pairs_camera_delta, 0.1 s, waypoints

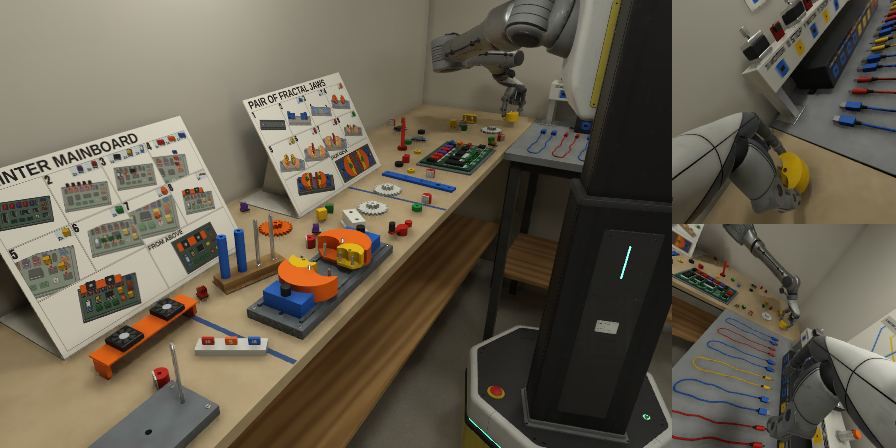R 1038 -438 1483, 0 89 45, -67 -33 67, 41, tips 12 11 134, 16 90 136, 7 47 80, -11 43 71. L 663 -419 1898, 0 89 45, -89 20 -41, 33, tips 13 -15 134, 17 -80 135, 7 -47 74, -11 -44 65. Base. Camera 533, 0 -89 -45

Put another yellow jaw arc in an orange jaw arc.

R: position x=+0 y=+0 z=+0 rotation rx=+0.1 ry=+0.0 rz=-0.1 grip=-1 thumb thumb_x=+0 thumb_y=+0 thumb_z=+0 index index_x=+0 index_y=-1 index_z=+0 middle middle_x=+0 middle_y=+0 middle_z=-1 ring ring_x=+0 ring_y=+0 ring_z=-1 | L: position x=-10 y=-67 z=-45 rotation rx=-0.1 ry=+0.0 rz=+0.0 grip=-14 thumb thumb_x=+0 thumb_y=-10 thumb_z=-1 index index_x=+1 index_y=+11 index_z=-2 middle middle_x=+0 middle_y=+0 middle_z=-5 ring ring_x=+0 ring_y=-1 ring_z=-3 | base forward=+0 left=+0 turn_left=-0.1
